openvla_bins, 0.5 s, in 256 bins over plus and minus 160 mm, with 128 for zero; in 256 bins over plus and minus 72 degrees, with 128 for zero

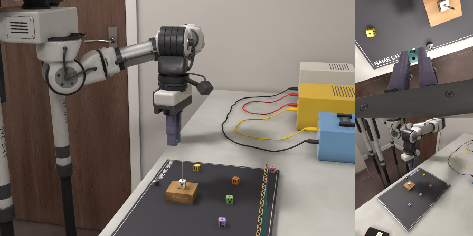R -8 48 1073, 0 96 29, -38 27 -89, 13. Camera 482, 0 -96 -29

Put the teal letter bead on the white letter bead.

142 137 75 128 115 124 1
